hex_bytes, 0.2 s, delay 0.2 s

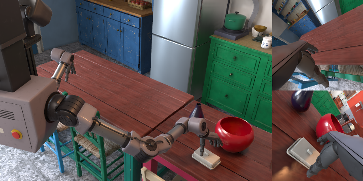R 396 1025 1082, 13 97 -19, 71 4 71, 96, tips 15 -11 123, 26 106 124, 5 104 126, -16 104 122, -39 101 104. L -434 876 1610, -3 100 -2, -19 -3 -98, 96, tips 15 12 123, 26 -105 124, 5 -106 125, -16 -106 122, -40 -102 103. Base. Camera 1898, 1 52 85, 100 -1 0

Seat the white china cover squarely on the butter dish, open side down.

7EF7C87AB800800800000800800800800800800800800800800800800800800800800800800800800800000800800800800800800800800800800800800800800800800800800
